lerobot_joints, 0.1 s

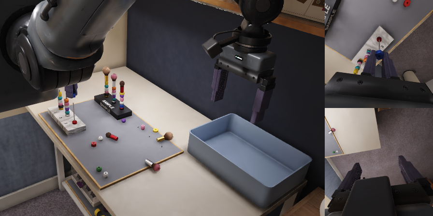R joints 2 132 6 126 -68 38 135, 344 -409 485, 0 0 -100, 0 -100 0, 94. L joints 90 74 -118 125 -67 -15 -102, 319 358 177, 0 0 -100, -87 -50 0, 19. Torso joints 687. Base. Camera -151 -746 792, 57 66 -49, 78 -62 7
{"right_j1.pos": 2.5, "right_j2.pos": 131.8, "right_j3.pos": 6.0, "right_j4.pos": 125.8, "right_j5.pos": -68.2, "right_j6.pos": 37.6, "right_j7.pos": 134.7, "right_grip.pos": 100, "left_j1.pos": 90.5, "left_j2.pos": 73.8, "left_j3.pos": -117.9, "left_j4.pos": 125.2, "left_j5.pos": -67.2, "left_j6.pos": -15.2, "left_j7.pos": -101.8, "left_grip.pos": 20, "t1.pos": 687.4, "forward.pos": 0.0, "left.pos": 0.0, "turn_left.pos": 0.0}

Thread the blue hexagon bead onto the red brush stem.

{"right_j1.pos": 2.5, "right_j2.pos": 131.9, "right_j3.pos": 5.9, "right_j4.pos": 125.8, "right_j5.pos": -68.3, "right_j6.pos": 37.6, "right_j7.pos": 134.6, "right_grip.pos": 100, "left_j1.pos": 89.1, "left_j2.pos": 73.3, "left_j3.pos": -118.3, "left_j4.pos": 124.2, "left_j5.pos": -65.8, "left_j6.pos": -16.0, "left_j7.pos": -102.5, "left_grip.pos": 16, "t1.pos": 687.4, "forward.pos": 0.0, "left.pos": 0.2, "turn_left.pos": 0.0}
